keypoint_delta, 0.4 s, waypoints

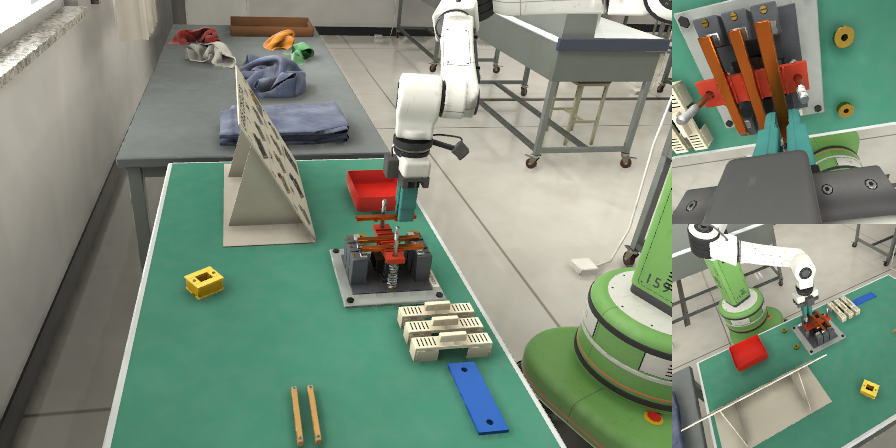R 151 516 970, 0 100 0, -15 0 99, 11. Base. Camera 639, 2 49 87, 100 -4 0

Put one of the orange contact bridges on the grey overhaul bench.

R497447518499499511503499488
